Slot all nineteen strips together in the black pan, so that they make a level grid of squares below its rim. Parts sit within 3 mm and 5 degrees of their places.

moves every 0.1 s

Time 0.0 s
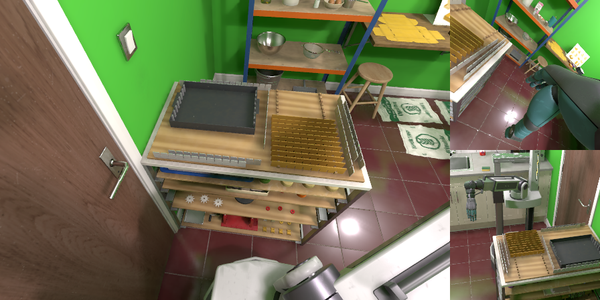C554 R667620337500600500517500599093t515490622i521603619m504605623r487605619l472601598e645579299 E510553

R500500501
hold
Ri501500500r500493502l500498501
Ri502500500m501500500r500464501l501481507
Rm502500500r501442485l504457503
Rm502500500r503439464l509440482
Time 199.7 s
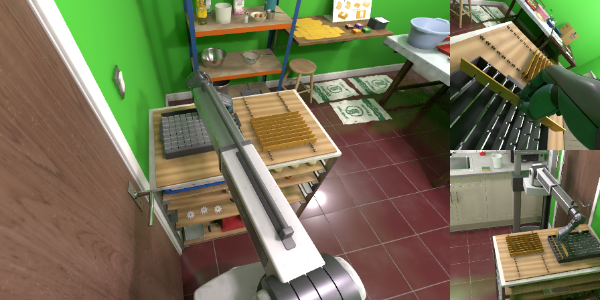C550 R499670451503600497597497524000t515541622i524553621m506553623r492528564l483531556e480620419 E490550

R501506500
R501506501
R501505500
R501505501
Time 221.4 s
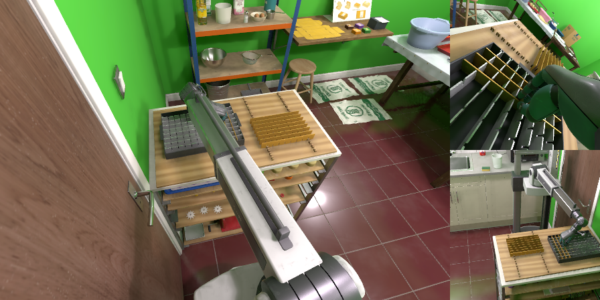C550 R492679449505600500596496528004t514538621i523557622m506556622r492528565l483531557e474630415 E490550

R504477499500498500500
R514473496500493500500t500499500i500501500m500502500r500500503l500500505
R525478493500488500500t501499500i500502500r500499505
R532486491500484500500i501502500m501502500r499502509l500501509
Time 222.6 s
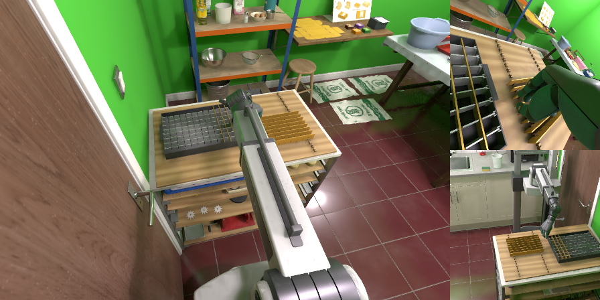C550 R529669438504600505556494583008t515536622i524559622m507559622r492531578l482532570e517620388 E490550

R537500489500481500500
R537500489500481500500
R537500489500480500500
R537500489501480500500
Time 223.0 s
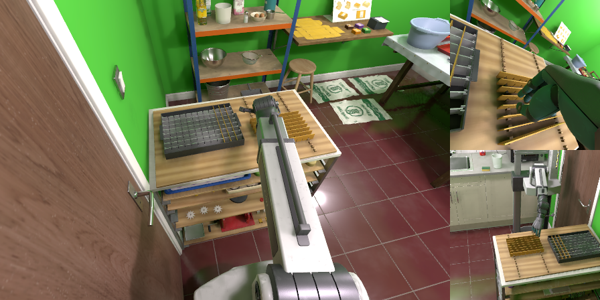C550 R545669434502600505530494595008t515536622i524559622m507559622r492531578l482532570e536620379 E490550

R537500489501481500500
R537501489500481500500
R537501490500480500500
R538500490500480500500
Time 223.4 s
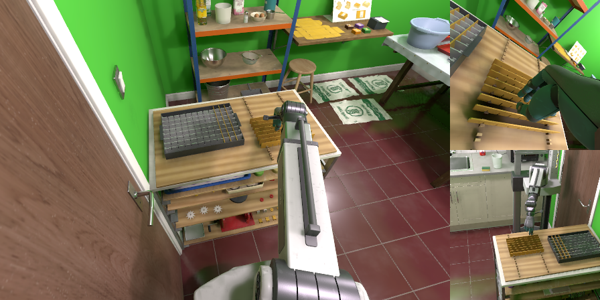C550 R560669429500600507503493600008t515536622i524559622m507559622r492531578l482532570e556620374 E490550

R537501490500480500500
R535505490500481500500
R531510491500483500500
R520515495500489500500
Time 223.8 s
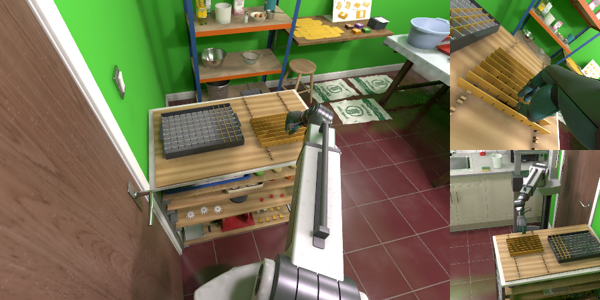C550 R574672425499600507478493597008t515536622i524559622m507559622r492531578l482532570e575622372 E490550

R509518498
R502513500499499500500
hold
R500501501
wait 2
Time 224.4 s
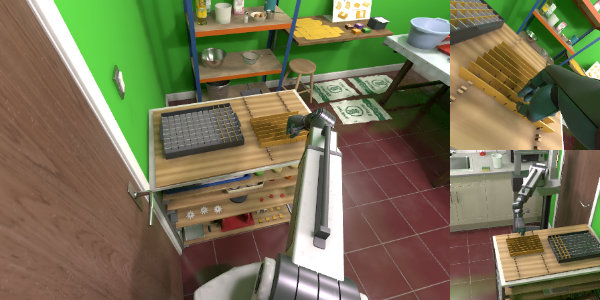C550 R575676425498600507476493597008t515536622i524559622m507559622r492531578l482532570e578626372 E490550

hold
R499500501
hold
R499500501
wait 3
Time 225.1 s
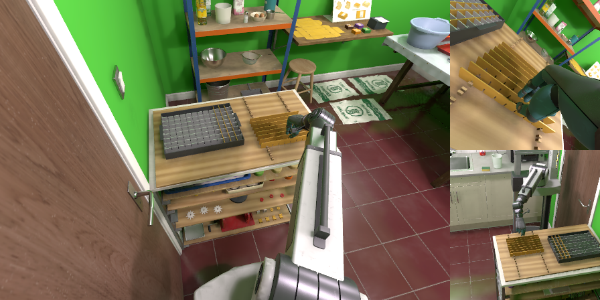C550 R575676425498600507476493597008t515536622i524559622m507559622r492531578l482532570e577626372 E490550

R500506501
R500512501
R500514500
R500513500
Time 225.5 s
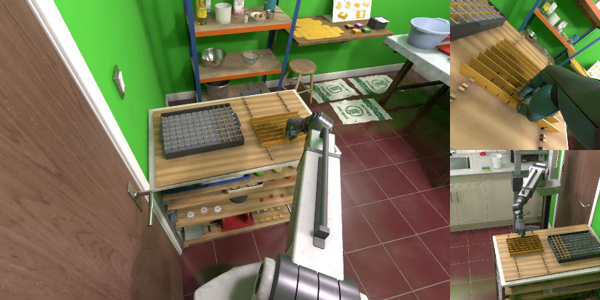C550 R575680425498600507476493597008t515536622i524559622m507559622r492531578l482532570e577629372 E490550

R500511501
R500509501
R500506500
hold
